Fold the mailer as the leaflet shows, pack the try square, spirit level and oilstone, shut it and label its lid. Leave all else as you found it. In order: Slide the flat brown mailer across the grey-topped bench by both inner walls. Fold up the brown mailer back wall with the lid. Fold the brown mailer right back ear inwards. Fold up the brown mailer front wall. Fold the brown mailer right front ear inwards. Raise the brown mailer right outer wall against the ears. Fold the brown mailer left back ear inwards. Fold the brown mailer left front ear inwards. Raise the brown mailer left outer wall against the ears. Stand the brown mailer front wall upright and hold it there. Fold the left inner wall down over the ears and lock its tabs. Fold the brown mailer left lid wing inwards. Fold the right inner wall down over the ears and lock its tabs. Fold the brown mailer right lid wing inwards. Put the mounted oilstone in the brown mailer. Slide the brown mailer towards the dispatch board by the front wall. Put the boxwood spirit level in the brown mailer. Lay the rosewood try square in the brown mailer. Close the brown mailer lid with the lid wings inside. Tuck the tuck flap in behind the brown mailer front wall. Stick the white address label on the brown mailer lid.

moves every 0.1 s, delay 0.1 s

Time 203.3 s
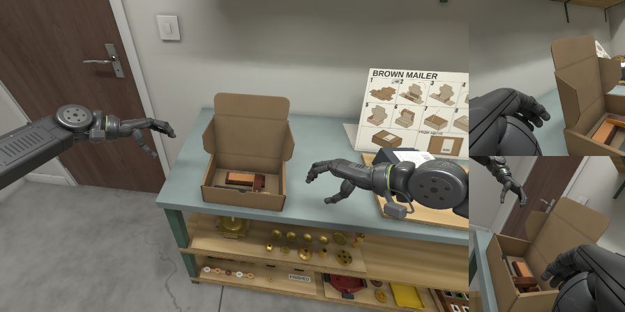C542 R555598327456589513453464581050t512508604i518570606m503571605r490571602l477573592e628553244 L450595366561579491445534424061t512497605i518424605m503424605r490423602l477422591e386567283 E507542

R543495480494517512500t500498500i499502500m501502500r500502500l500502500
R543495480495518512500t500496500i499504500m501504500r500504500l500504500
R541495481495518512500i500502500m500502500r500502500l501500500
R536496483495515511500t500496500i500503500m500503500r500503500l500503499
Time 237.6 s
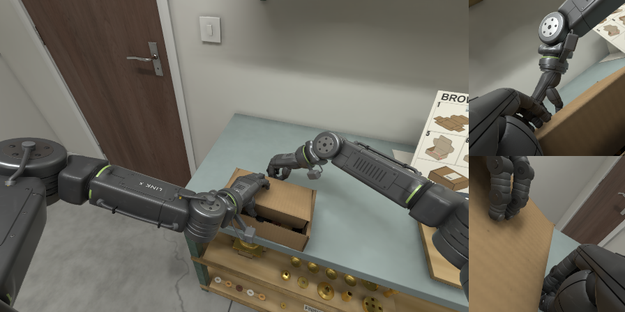C542 R531626360483598492415490551000t510537602i518541605m503544606r490542602l477544592e594578288 L516614334535590525455540420066t514504604i517426605m503424605r490426602l477432591e418560310 E507542

R502487504 L496493491482499511500t500500501i500499500m500501500r500499500l500498500
R505474508 L496494490483499510500t500504500i500496500m500497500r500495500l500495500
R509459504 L496496490483498509500t499506499i500489499m500492500r500489500l500491499
R514450494 L497497491483498509500t499503499i500492500r500492500
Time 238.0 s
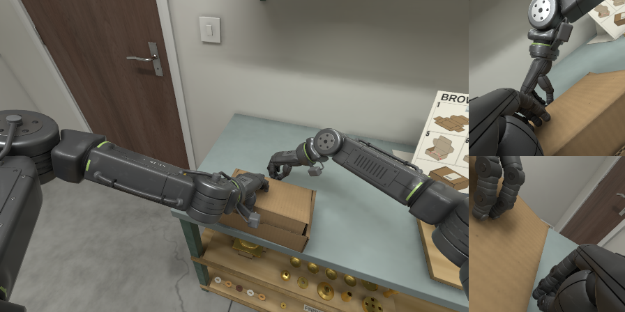C542 R532620362483598492415490551000t510537602i518541605m503544606r490542602l477544592e594575289 L515612331524597506452517414075t514507604i518421606m503418605r489420602l477426591e421550311 E507542

R525453478 L496498489484498508500t499506498i500492500m500490500r500491500l500489496
R535461465e541481471 L496500487486498507500t499503499i500497500m500495500r500496500
R542471457 L495503486487499506500t499503499i500496499m501496500r500496500l500492496
R542475455 L496504487489499505500t499499501i500499500m501501500r500499500l500497498
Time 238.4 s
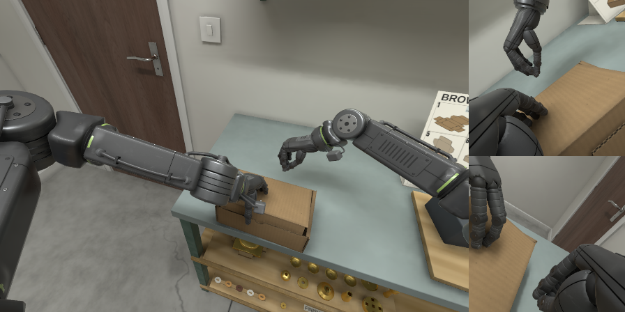C542 R540607355484598493415489552000t510537602i518541605m503544606r490542602l477544592e606568281 L513612327517598491453500412081t513511603i518413605m503407605r489412602l477416588e423545311 E507542

R535480461 L496504489492500504500t500497501m500503500e504492500
R527484470 L496504489494500503500t500497501m500506501r500501500e503494500
R516491482 L495504490496500502500m500507501e501497500
L495504490497500502500m500507501
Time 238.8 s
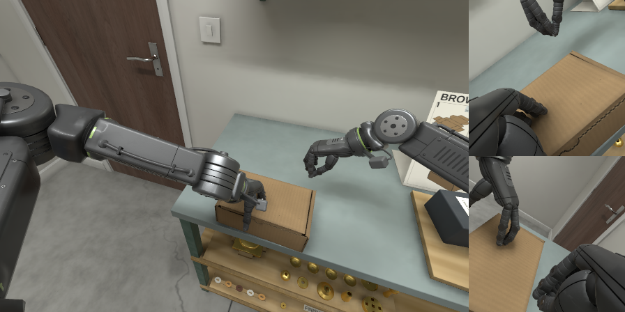C542 R552600342483598493415489552000t510537602i518541605m503544606r490542602l477544592e616566270 L512613323512598482454489412081t513509604i518412605m504408604r489412602l477414586e423542312 E507542

L496503493m499507501
hold
Rt500502500 Lm499505501
hold
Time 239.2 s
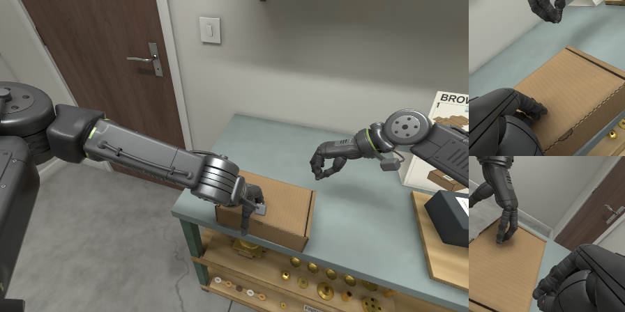C542 R553600342483598492415490551000t510537602i518541605m503544606r490542602l477544592e616566270 L511614321511597481454488412081t513509604i518412605m503413605r489412602l477414586e423543312 E507542

hold
R499499499 Lm500503501
hold
Lm500502501 E499500
E484499
Lm499501501 E456498
E421497
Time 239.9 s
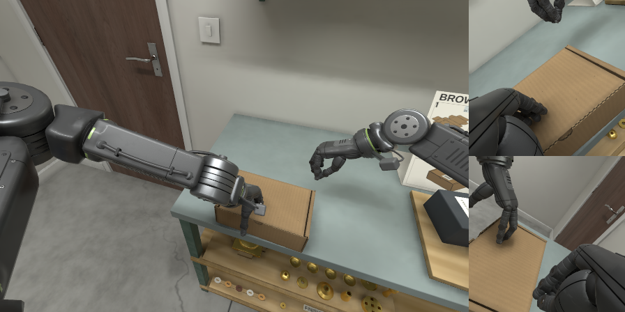C542 R550600343484598492413490549000t510538603i518541605m503544606r490542602l477544592e615566273 L508614322511597481457488411081t513509604i518412605m503414606r489412602l477414586e421543309 E506542

E389496
Lm499500500 E367496
E358495
Lm500499500 E364496
